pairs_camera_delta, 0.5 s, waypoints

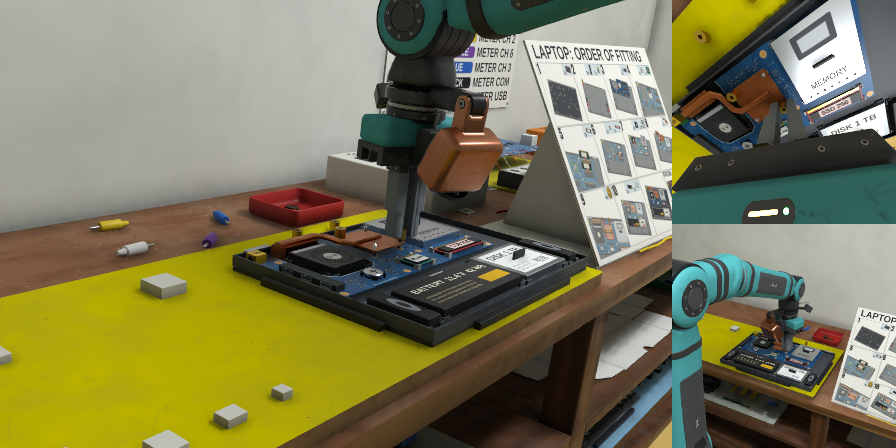R 73 1 885, -10 96 27, 84 -7 54, 11. Camera 1086, 10 -96 -27

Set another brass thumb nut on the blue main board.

position x=+0 y=+2 z=+1 rotation rx=-5.5 ry=+51.5 rz=+14.6 grip=-11
